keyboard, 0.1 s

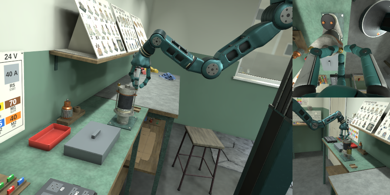R 0 241 918, 0 100 0, 78 -1 -62, 19, tips 0 -18 152, 15 9 152, -16 9 152. Base. Camera 462, 6 31 95, 98 -18 0

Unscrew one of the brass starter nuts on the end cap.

> e12 z5
